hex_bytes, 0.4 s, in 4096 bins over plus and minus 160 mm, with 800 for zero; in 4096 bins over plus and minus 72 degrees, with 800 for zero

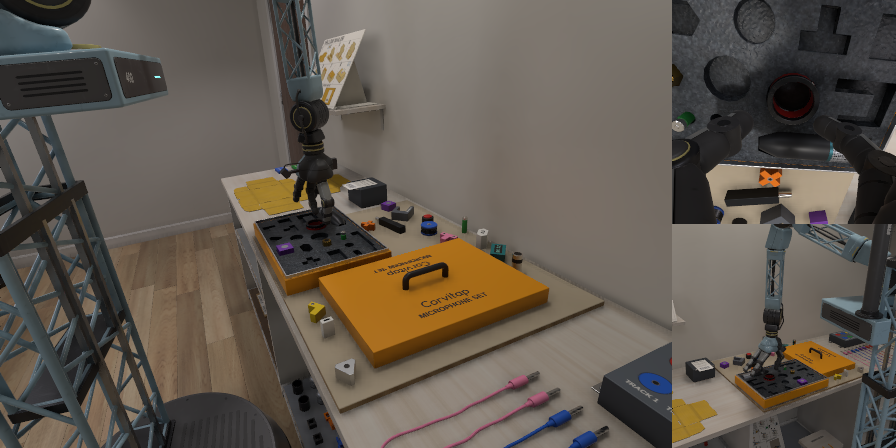R -81 391 1031, 0 100 1, -42 -1 91, 60, tips 0 -43 176, 30 125 157, 0 40 178, -30 125 157. Base. Camera 1242, -3 39 92, 100 9 0

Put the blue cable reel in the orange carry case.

32657D7CE8048005209E68007FE8018008097FB80081480A8008047EA800800800
